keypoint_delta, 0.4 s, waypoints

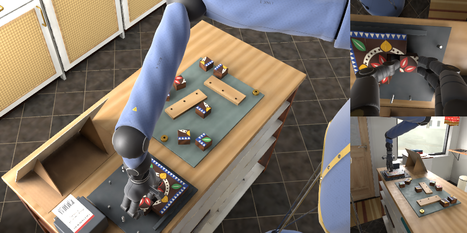R -91 1140 530, 1 100 1, -65 2 -76, 42, tips 0 -33 176, 15 32 178, -15 32 178. Base. Camera 1189, 1 79 61, 100 -1 0

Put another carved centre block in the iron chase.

R480496474543473552536509543t500496500i500504500m500503500 B500500499
